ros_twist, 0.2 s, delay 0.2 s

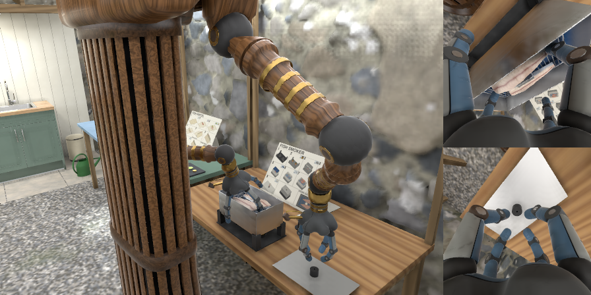R 308 -425 108, 0 0 -100, 100 -8 0, 49, tips 0 -35 179, 35 0 179, 0 34 179, -34 0 179. L 334 -40 158, 40 1 -92, -2 100 0, 150, tips 0 87 179, 116 0 177, -1 -83 179, -115 0 177. Base. Camera -583 -957 862, 62 72 -32, 75 -66 -4

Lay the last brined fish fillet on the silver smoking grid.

right_twist: {linear: {x: 0.000, y: 0.000, z: 0.000}, angular: {x: 0.00, y: 0.00, z: 0.00}}
right_gripper: {position: 0.049}
right_thumb: {thumb_x: 0.000, thumb_y: 0.000, thumb_z: 0.000}
right_index: {index_x: 0.000, index_y: 0.000, index_z: 0.000}
right_middle: {middle_x: 0.000, middle_y: 0.000, middle_z: 0.000}
right_ring: {ring_x: 0.000, ring_y: 0.000, ring_z: 0.000}
left_twist: {linear: {x: -0.002, y: -0.001, z: -0.007}, angular: {x: 0.00, y: 0.00, z: 0.00}}
left_gripper: {position: 0.134}
left_thumb: {thumb_x: 0.000, thumb_y: 0.000, thumb_z: 0.000}
left_index: {index_x: 0.000, index_y: 0.000, index_z: 0.000}
left_middle: {middle_x: 0.007, middle_y: 0.001, middle_z: 0.002}
left_ring: {ring_x: 0.000, ring_y: 0.000, ring_z: 0.000}
cmd_vel: {linear: {x: 0.000, y: 0.000}, angular: {z: 0.00}}
